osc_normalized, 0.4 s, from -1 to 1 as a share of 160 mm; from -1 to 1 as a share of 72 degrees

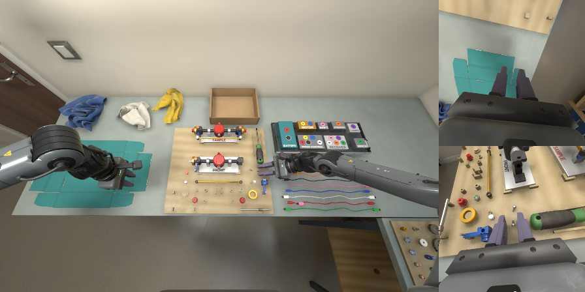R 421 -194 35, 1 79 -62, 100 -2 -1, 25. L 348 331 172, 0 0 -100, -100 1 0, 23. Base. Head 0 66. Camera 219 0 769, 41 0 -91, 0 -100 0

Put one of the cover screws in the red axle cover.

[-0.001, 0.000, -0.027, 0.000, 0.000, 0.000, 1.00, 0.000, 0.000, 0.000, 0.000, 0.000, 0.000, 0.50, 0.000, 0.000, 0.000, 0.000, 0.000]
